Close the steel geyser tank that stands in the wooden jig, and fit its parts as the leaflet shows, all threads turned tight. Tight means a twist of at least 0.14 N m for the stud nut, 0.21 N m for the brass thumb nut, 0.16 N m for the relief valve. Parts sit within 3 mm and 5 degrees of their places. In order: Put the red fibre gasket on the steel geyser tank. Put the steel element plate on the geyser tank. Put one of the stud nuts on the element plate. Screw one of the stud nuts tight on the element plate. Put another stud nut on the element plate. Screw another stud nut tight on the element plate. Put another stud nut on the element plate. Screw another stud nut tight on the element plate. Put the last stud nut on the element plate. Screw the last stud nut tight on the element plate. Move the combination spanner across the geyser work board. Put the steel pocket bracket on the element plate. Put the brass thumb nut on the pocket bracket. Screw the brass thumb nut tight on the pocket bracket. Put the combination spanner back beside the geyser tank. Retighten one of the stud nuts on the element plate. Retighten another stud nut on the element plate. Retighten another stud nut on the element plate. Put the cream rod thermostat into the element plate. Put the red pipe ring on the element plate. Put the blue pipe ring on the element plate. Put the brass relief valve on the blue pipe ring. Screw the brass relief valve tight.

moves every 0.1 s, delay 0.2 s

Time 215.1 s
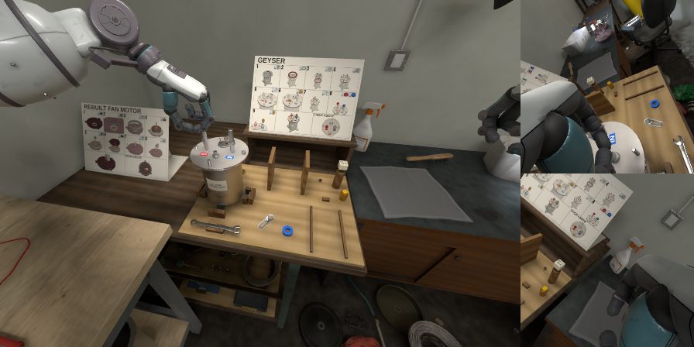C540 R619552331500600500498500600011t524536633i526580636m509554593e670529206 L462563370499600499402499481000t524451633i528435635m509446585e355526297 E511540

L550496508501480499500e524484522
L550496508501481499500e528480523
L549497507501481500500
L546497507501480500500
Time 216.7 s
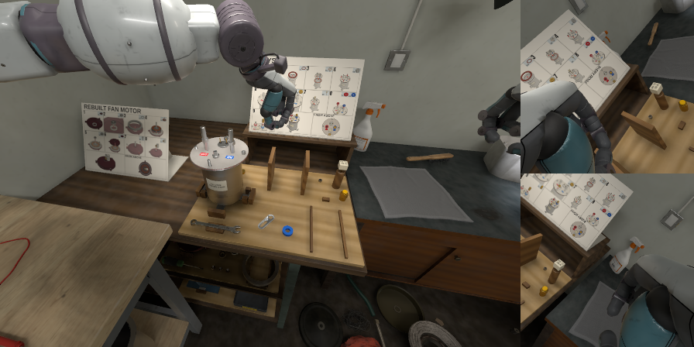C540 R619552331500600500498500600011t524536633i526580636m509554593e670529206 L513565378500600499437499423000t524451633i528435635m509446585e387511321 E511540

L504500502500495500500
L509499504500490500500
L515498506501486500500
L519498507501483501500
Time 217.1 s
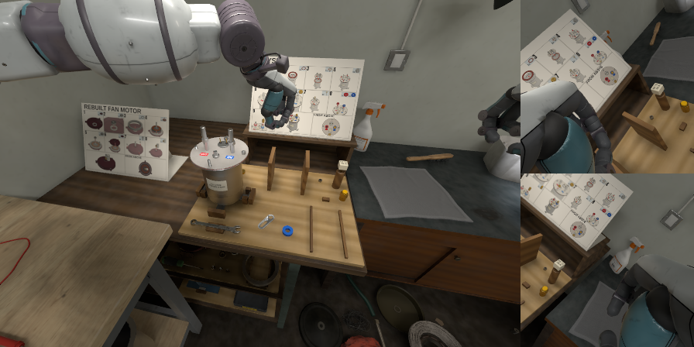C540 R619552331500600500498500600011t524536633i526580636m509554593e670529206 L514565378500600499439499421000t524451633i528435635m509446585e388511321 E511540

L520499508500481501500e532486511
L520499508500481500500e533486510
L520498508501481500500e534488510
L519498508501480501500e537489510
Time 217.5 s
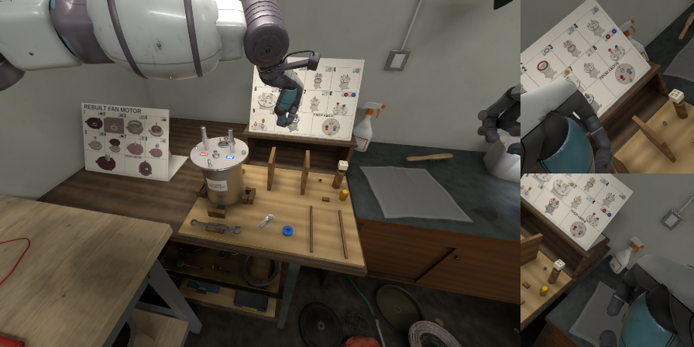C540 R619552331500600500498500600011t524536633i526580636m509554593e670529206 L522564382500600499463499407000t524451633i528435635m509446585e401505326 E511540

L519498508501480501500e538489509
L520499508500481500500e538491508
L521498508500481500500e539491507
L520499508501481501500e541492506
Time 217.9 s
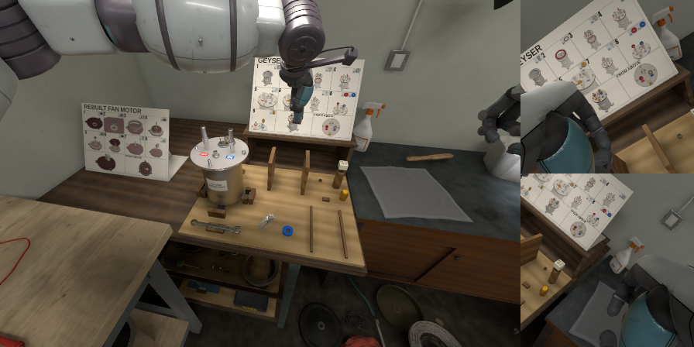C540 R619552331500600500498500600011t524536633i526580636m509554593e670529206 L530563385500600499491499400000t524451633i528435635m509446585e417501330 E511540

L520498508501481501500e542493505
L520498508501481501500e542495504
L520498508501481500500e542496503
L520499508500481500500e542498502
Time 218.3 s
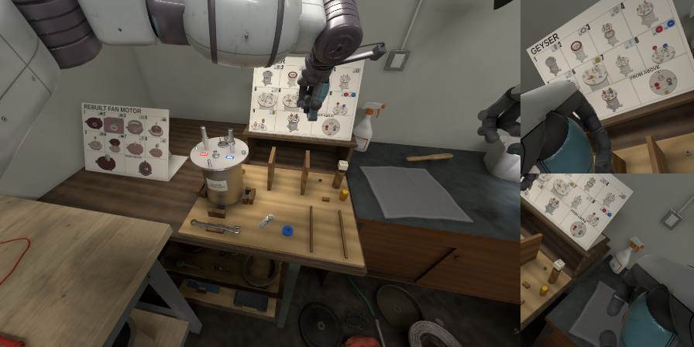C540 R619552331500600500498500600011t524536633i526580636m509554593e670529206 L538563389500600499519499402000t524451633i528435635m509446585e434498333 E511540

L519498508500481501500
L519499508501481501500
L520499508501481500500
L519499508501481500500
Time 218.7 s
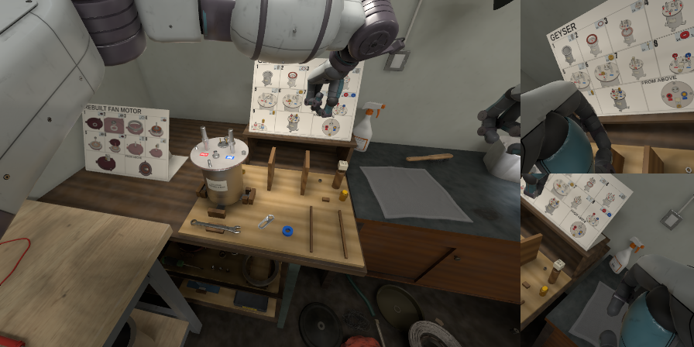C540 R619553331500600500498500600011t524536633i526580636m509554593e670529206 L546562392500600499542499409000t524451633i528435635m509446585e447498333 E511540

L518498507500481501500
L517499507500480501500i500501499e544504493
L517500506501480500500t500499499
L516499506501481500500e540515495
